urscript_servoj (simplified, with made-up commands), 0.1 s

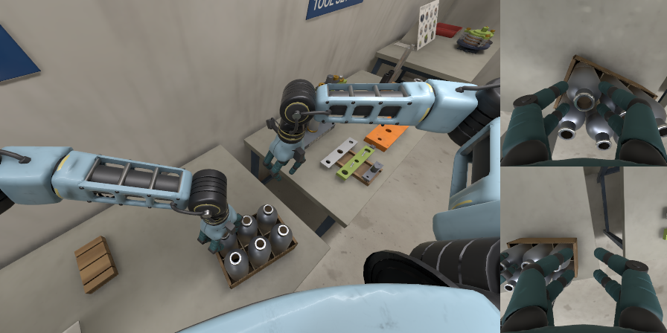R joints 103 58 -105 121 -87 83 -41, 410 -203 244, 1 1 -100, 22 -98 0, 28, tips 19 -22 131, 19 22 131, -19 23 131, -19 -22 131. L joints 97 16 -113 119 -94 68 49, 307 1 159, 0 0 -100, 59 -80 0, 41, tips 19 28 131, 19 -29 131, -19 -29 131, -19 28 131. Torso joints 762. Base. Camera 126 -23 675, 59 -17 -79, -28 -96 0
right: servoj([1.7937, 1.0164, -1.8303, 2.1065, -1.5122, 1.4434, -0.7223])
right: rq_move(190)
right: set_thumb([0.019, -0.022, 0.131])
right: set_index([0.019, 0.022, 0.131])
right: set_middle([-0.019, 0.023, 0.131])
right: set_ring([-0.019, -0.022, 0.131])
left: servoj([1.6968, 0.2711, -1.9663, 2.0774, -1.6399, 1.1936, 0.8604])
left: rq_move(162)
left: set_thumb([0.019, 0.028, 0.131])
left: set_index([0.019, -0.029, 0.131])
left: set_middle([-0.019, -0.029, 0.131])
left: set_ring([-0.019, 0.028, 0.131])
set_torso([0.762])
set_base([0.000, 0.000, 0.0000])

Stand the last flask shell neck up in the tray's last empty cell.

right: rq_move(189)
right: set_thumb([0.019, -0.023, 0.131])
left: servoj([1.7026, 0.2721, -1.9586, 2.0793, -1.6309, 1.1992, 0.8588])
left: rq_move(164)
left: set_ring([-0.019, 0.029, 0.131])
set_base([0.000, 0.000, -0.0002])
